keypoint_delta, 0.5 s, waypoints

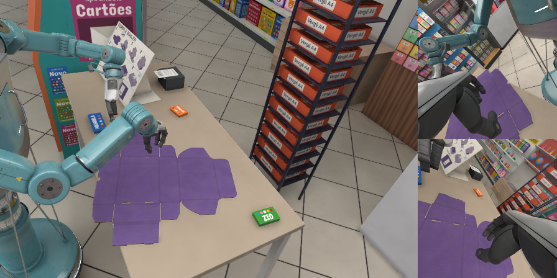R -99 719 786, 0 100 0, 46 0 89, 30, tips 15 24 124, 21 69 125, 4 69 125. L -279 723 945, 2 100 -9, -22 9 97, 29, tips 16 -16 107, 16 -77 108, 6 -44 74. Base. Camera 897, 8 64 76, 99 -13 0

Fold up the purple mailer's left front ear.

R499603500502501504498501496t500500500i500500500m500500500 L499604500500501505502500497t500500500i500500500m500500500 B500500500
